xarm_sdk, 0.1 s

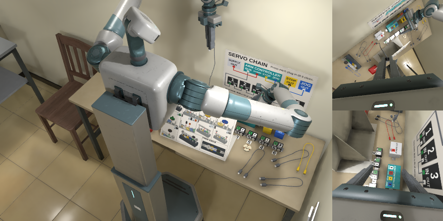R 528 -326 158, 0 57 -82, 100 0 0, 108. L 497 -98 544, -12 -13 -98, -43 -89 17, 14. Base. Camera -663 -660 1528, 52 40 -75, 53 -84 -8
right.set_servo_cartesian([528.0, -325.5, 157.7, 179.9, -34.8, 90.0])
right.set_gripper_position(716)
left.set_servo_cartesian([497.1, -98.4, 543.6, 169.9, 3.1, -26.3])
left.set_gripper_position(92)
base.move(0.0, 0.0, 0.0)

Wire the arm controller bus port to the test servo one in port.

right.set_servo_cartesian([527.9, -325.6, 157.9, 179.8, -34.8, 90.0])
left.set_servo_cartesian([496.8, -99.7, 546.9, 171.8, -1.5, -35.8])
left.set_gripper_position(0)
base.move(0.0, 0.1, 0.0)
